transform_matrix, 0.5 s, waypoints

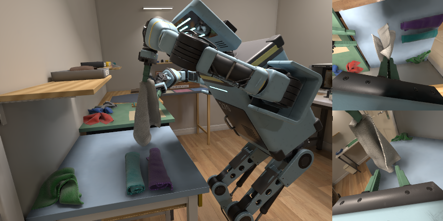R 452 -208 965, 36 84 -40, 86 -47 -22, 42. L 494 -77 1085, 25 -2 -97, 39 92 8, 4. Base. Camera 571 801 1162, -18 -95 -25, -98 20 -5
right matrix: 0.372 0.856 0.360 0.452 0.262 -0.469 0.844 -0.208 0.891 -0.219 -0.399 0.965; gripper: 0.042
left matrix: -0.886 0.393 0.247 0.494 0.400 0.916 -0.023 -0.077 -0.235 0.078 -0.969 1.085; gripper: 0.004
base: 0.000 0.000 0.000

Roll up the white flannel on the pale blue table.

right matrix: 0.383 0.832 0.402 0.455 0.177 -0.493 0.852 -0.190 0.907 -0.255 -0.335 0.974; gripper: 0.045
left matrix: -0.929 0.269 0.253 0.498 0.281 0.960 0.010 -0.081 -0.240 0.080 -0.967 1.084; gripper: 0.000
